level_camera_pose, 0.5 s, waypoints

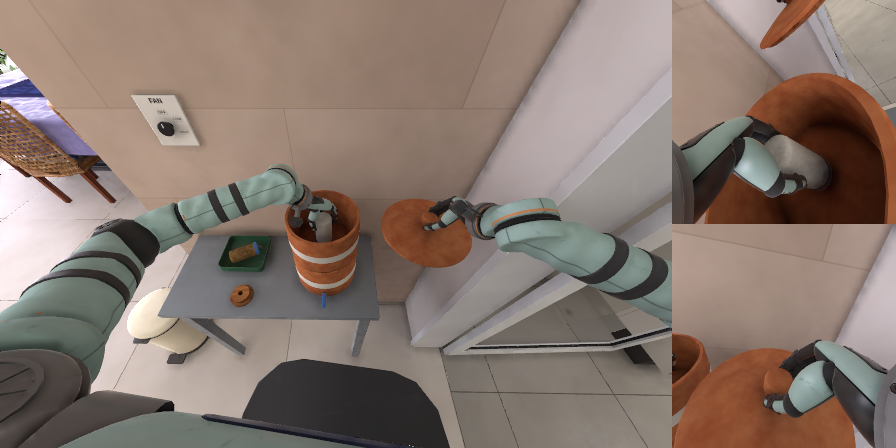R 214 386 343, -51 82 25, 43 0 90, 27, tips 13 19 105, 17 60 105, 3 57 105. L -40 493 426, -2 100 -1, -86 -2 -51, 42, tips 13 -13 104, 17 -68 105, 3 -68 105. Base. Head 7 47. Camera 758, 0 76 65, 100 0 0
R554596336449582525543500590027t500500500i500500500m500500500 L490623356498600499414498449042t500500500i500500500m500500500 B500500500 E500500

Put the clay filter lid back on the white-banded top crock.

R554596336449582525543500590013t503523493i499487496m501491497 L490623357500600500409500542027t502471491i500521496m501511498
